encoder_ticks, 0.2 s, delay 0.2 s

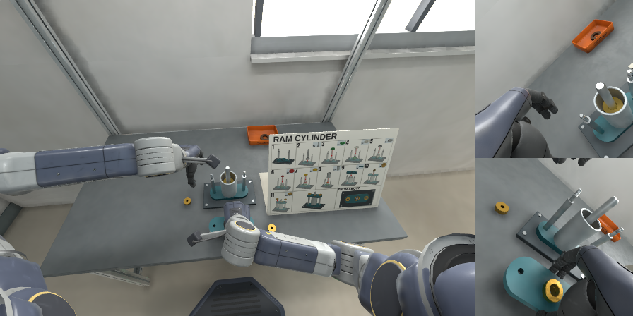R joints 33 24 -103 118 -13 -100 69, 327 -6 53, 0 0 -100, 100 1 0, 53, tips 16 12 125, 24 80 125, 6 80 125, -10 43 56, -22 41 51. L joints 41 94 -98 118 53 -69 78, 453 96 181, 1 0 -100, -99 16 -1, 68, tips 15 -5 125, 24 -88 126, 6 -88 126, -10 -41 65, -22 -39 59. Torso joints 591. Base. Head -5 50. Camera 110 -5 648, 64 -6 -77, -9 -100 0
2427,2316,872,3392,1904,906,2837,53,16,12,125,24,80,125,6,80,125,-10,43,56,-22,41,51,2514,3119,931,3395,2648,1258,2934,68,15,-5,125,24,-88,126,6,-88,126,-10,-41,65,-22,-39,59,591,0,0,2048,1992,2616

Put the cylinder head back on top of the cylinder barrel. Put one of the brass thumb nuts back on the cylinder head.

2237,2361,1117,3464,1962,761,2770,38,18,43,118,22,65,123,5,65,122,-10,43,56,-21,41,51,2676,3029,789,3388,2527,1450,2783,46,15,-15,125,24,-75,126,6,-75,126,-10,-41,65,-21,-39,60,591,0,0,2048,1993,2616
